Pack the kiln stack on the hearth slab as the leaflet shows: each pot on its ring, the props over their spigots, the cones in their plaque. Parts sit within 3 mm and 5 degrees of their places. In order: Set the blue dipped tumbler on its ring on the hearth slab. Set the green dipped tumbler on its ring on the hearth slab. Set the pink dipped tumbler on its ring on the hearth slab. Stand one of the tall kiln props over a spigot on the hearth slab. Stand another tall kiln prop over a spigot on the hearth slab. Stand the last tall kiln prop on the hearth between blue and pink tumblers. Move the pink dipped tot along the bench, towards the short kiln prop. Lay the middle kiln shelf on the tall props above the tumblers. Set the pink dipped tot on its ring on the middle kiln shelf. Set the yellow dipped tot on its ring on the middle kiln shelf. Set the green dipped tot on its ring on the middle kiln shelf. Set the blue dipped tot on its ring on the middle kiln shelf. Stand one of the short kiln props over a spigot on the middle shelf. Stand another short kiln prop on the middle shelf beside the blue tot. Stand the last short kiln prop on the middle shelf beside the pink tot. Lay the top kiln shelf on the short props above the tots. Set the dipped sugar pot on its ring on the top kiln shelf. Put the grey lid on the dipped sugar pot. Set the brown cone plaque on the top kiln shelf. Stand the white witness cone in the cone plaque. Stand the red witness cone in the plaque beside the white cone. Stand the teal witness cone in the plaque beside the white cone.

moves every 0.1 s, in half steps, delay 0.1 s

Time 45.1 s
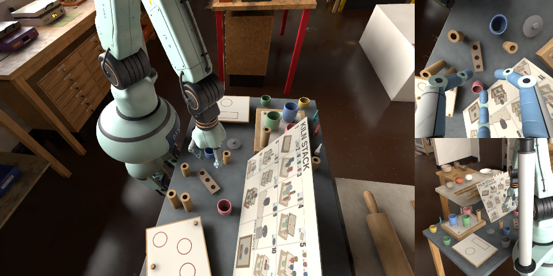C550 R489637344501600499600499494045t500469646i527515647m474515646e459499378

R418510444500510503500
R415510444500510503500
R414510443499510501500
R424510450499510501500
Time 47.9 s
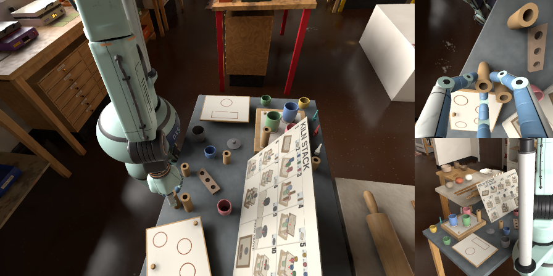C550 R460654324500600500598500482024t500479647i517510647m482510647e454510353

R500460500
R500438500
R501422501m511494495
R503408503
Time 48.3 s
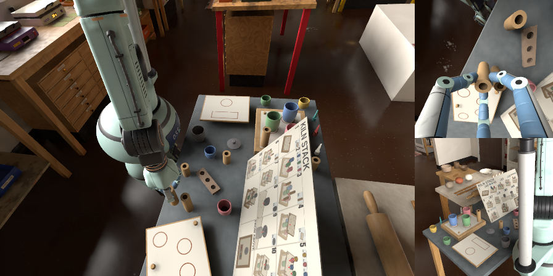C550 R460641324500600500598500482024t500480646i517509646m483510646e450502364

R509406511
R532432533
R554468557
R567492569
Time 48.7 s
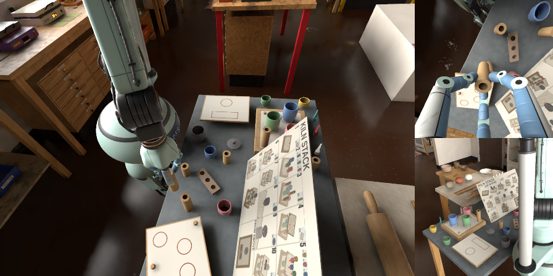C550 R466627331499600499598500482023t500480646i517509646m483510646e447495380

R571504576
R573510577
R571510576
R573510577
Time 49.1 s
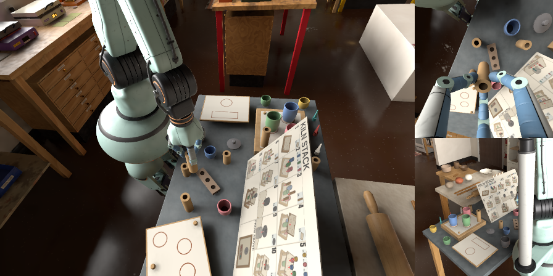C550 R482628348499600499598501482023t500480646i517509646m483510646e450495387

R573512577
R574512579
R574510579
R573510577
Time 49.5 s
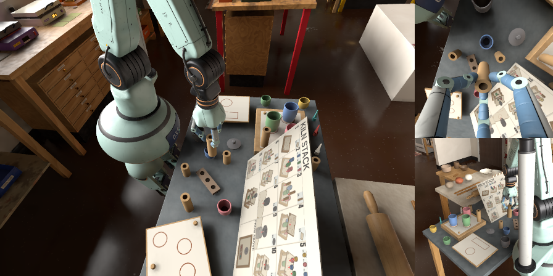C550 R498630364499600499598501482023t500480646i517509646m483510646e456496390

R571512579
R573512577
R571512576
R571510576
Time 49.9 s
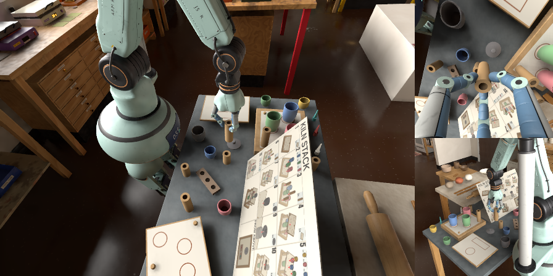C550 R513632381499600499598501481023t500480646i517509646m483510646e466499394

R571510576
R574512579
R573512577
R573512577
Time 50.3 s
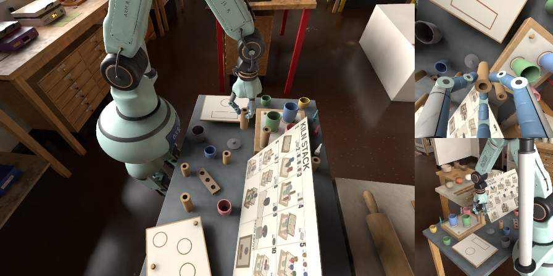C550 R529634398499600499598501481023t500480646i517509646m483510646e476504400

R573512577
R574512579
R571512576
R561514566
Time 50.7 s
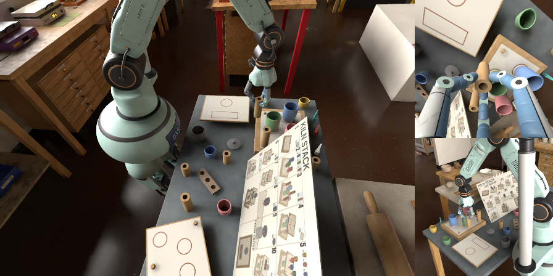C550 R545636415499600499598501481023t500480646i517509646m483510646e486511407

R551518557
R535522536
R519524518
R506518508i489495495
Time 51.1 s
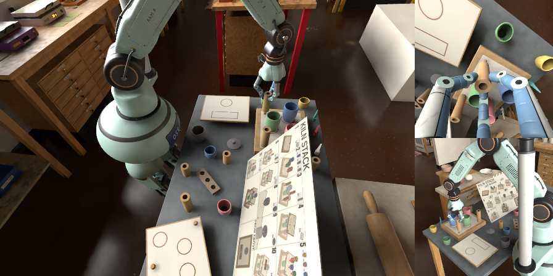C550 R553641424499600500598501481023t500480646i517509646m483510646e493517411

R500512503
R500504500
hold
hold
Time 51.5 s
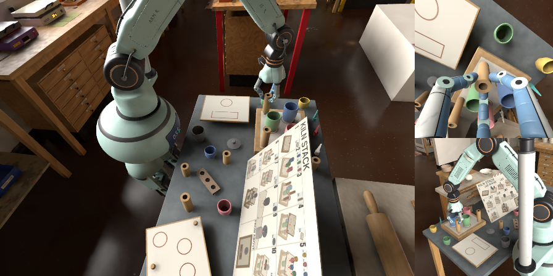C550 R553642424500600500598500482023t500480646i517510646m483510646e494518412

R500500500
hold
R497502503
R494504503
R496502502
R499500501
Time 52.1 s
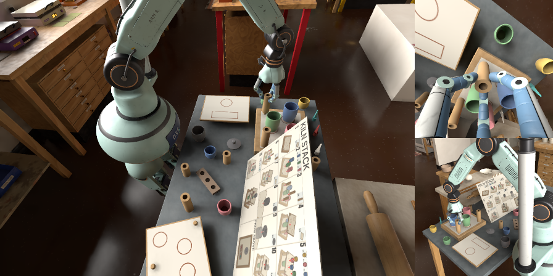C550 R552643424500600500598500482023t500480646i517510646m483510646e494518412

R500504500
R500510500
R500510500
R500510500
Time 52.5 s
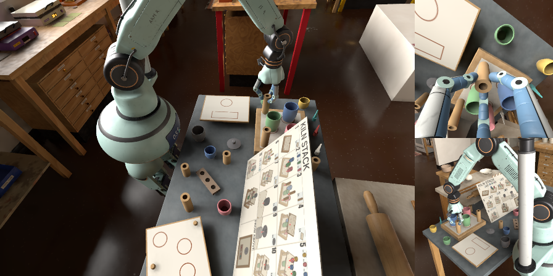C550 R552644424500600500598500482023t500480646i517510646m483510646e495518412

R500512500
R500512500
R500508500
R500500500
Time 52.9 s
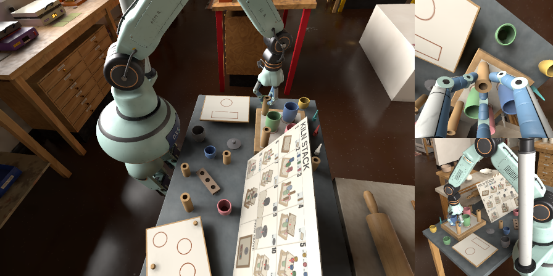C550 R552647425500600500598500482023t500480646i517510646m483510646e496520412

hold
R500500500
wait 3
Rt500507497i491495496m510495496
Rt500503499i496498498m505498498
Rt500499500i501500500m499500500
Rt500497500i502501500m498501500
Rt500496500i503502500m497502500
hold
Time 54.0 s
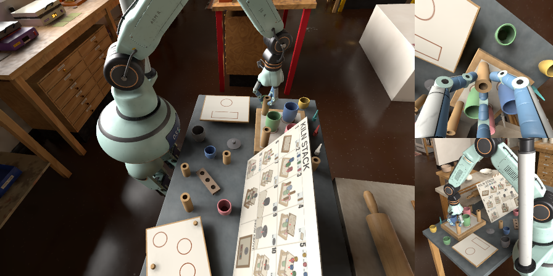C550 R552646425500600500598500482029t500477646i519511647m480511647e496519412

Rt500499500i503502500m498501500
hold
Rt500498500i503502500m497502500
R500486500t500497500m497502500
R499468499
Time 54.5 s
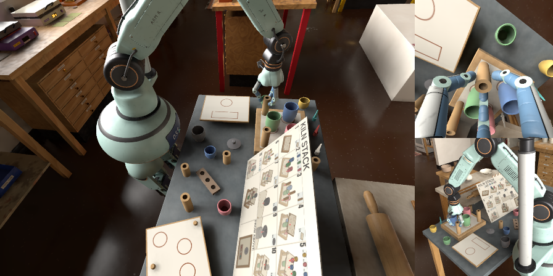C550 R552645424500600500598500482037t500474646i523513647m477513647e495519412

R491452489t500495501i504502500m496503500
R481442476m497502500
R463456454t500497500
R444482431
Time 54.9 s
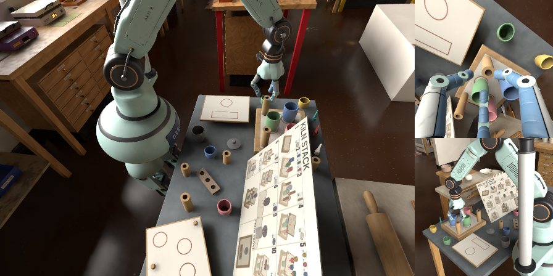C550 R548635419500600500598500482045t500469647i527515647m474515647e487511408

R436500420
R436504420
R433504417
R434504418
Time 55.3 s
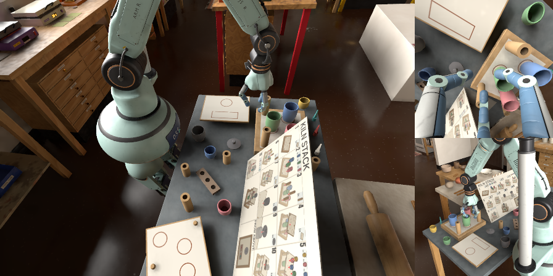C550 R533635401500600501598500482046t500469646i527515647m473515647e479505400

R436504420
R433504417
R433504417
R434504418
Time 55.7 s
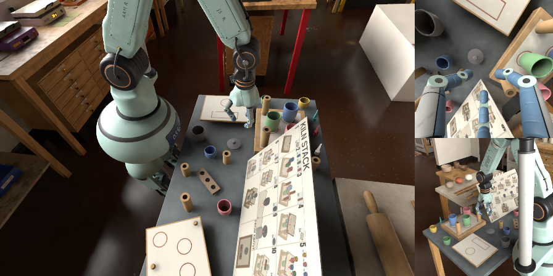C550 R519636383500600501598500482046t500469646i527515647m473515647e472502393

R434504418
R433506417
R434506415
R436504417
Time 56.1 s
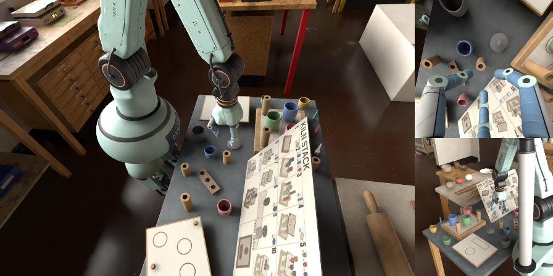C550 R505637365500600501598500482046t500469646i527515647m473515647e466500386

R433504417
R434504415
R434506415
R436506417499502501500
